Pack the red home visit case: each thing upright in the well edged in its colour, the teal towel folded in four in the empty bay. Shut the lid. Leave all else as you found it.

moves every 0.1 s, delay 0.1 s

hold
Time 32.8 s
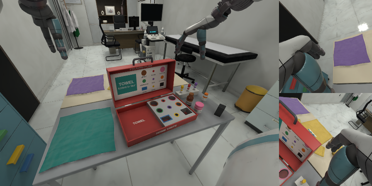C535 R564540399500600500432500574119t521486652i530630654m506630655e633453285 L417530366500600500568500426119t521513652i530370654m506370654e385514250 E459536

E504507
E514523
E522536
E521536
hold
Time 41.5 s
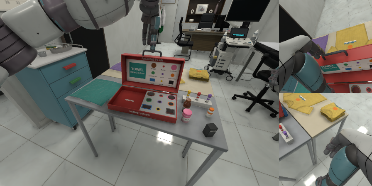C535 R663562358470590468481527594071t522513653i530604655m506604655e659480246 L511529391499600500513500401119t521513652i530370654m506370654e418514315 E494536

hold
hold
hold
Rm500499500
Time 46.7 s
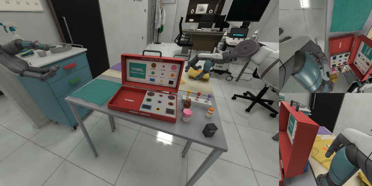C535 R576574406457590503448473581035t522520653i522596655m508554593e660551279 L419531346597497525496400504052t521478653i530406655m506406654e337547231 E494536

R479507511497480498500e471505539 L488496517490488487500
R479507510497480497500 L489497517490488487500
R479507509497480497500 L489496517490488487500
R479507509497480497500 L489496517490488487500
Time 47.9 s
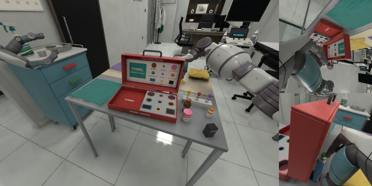C535 R553585413476592468405484525035t522520653i522596655m508554593e617555320 L405525367565473571442422524052t521478653i530406655m506406654e337550228 E494536

hold
hold
hold
hold
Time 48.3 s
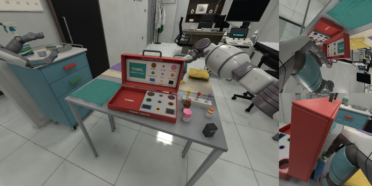C535 R553586413477592468404485525035t522520653i522596655m508554593e617554320 L405525367564473572441423524052t521478653i530406655m506406654e337550228 E494536

R497505499500499500500t500501500i500499500 L500500500
R494510498500498500500t500503500i500497500m500500499
R493515496t500508499i501492499m500500497
R494515496500499500500t500502500i500498500m500500499
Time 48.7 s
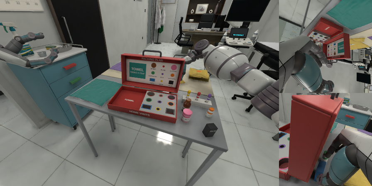C535 R552588412477592467404485524033t522521653i522595655m508554593e616555320 L405525367564473571441423524052t521478653i530406655m506406654e337550228 E494536

R496514495t500499500i500501500m500500501
R497511496
R499507497
hold
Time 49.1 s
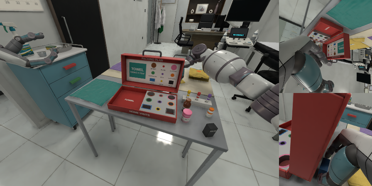C535 R550593410477592467404485523031t522523653i522594655m509554593e617559319 L405525367565473571441423524052t521478653i530406655m506406654e337550228 E494536

hold
R500500500t500502500i500499500
R499501500t500505500i500495500
hold
Rt499504500i500495500
Rt500504500i501495500
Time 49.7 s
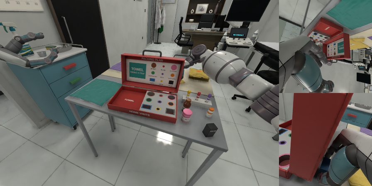C535 R550594410477592467404485523027t522525653i522591655m509554593e617559319 L405525367565473571441423524052t521478653i530406655m506406654e337550228 E494536

Ri501495500
Rt500504500i500495500
R501498501t500502500i500498500m500500499
R502488505t500504499i500496499m500500496
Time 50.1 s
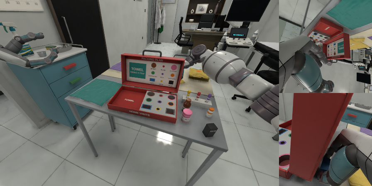C535 R550594410477592467404485523023t521528653i523587655m509554593e617559319 L405525367565473571441423524052t521478653i530406655m506406654e337550228 E494536

R502475510
R501459513500502500500t501506499i501494499m500500496e490476510
R499449513500503500500m500500496e490472509
R499442512500504500500m500500496e491468508
